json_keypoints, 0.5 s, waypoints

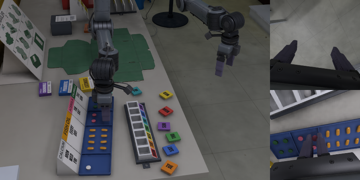R 251 -503 845, 0 0 -100, 63 -78 0, 15. L 491 -16 905, 0 0 -100, 0 100 0, 94. Base. Camera 925 -1209 1669, -49 64 -59, 80 61 0
{"right": {"points": [251.4, -503.1, 964.6, 240.4, -489.4, 844.5, 262.5, -517.0, 844.6]}, "left": {"points": [491.5, -16.1, 1024.8, 491.4, 41.0, 904.9, 491.4, -73.0, 904.8]}, "base": [0.0, 0.0, 0.000]}

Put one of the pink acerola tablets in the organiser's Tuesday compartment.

{"right": {"points": [393.3, -531.7, 974.6, 382.9, -518.8, 854.6, 404.0, -544.7, 854.6]}, "left": {"points": [492.2, -16.6, 1025.6, 492.3, 40.4, 905.6, 492.2, -73.6, 905.6]}, "base": [0.0, -0.1, 0.000]}
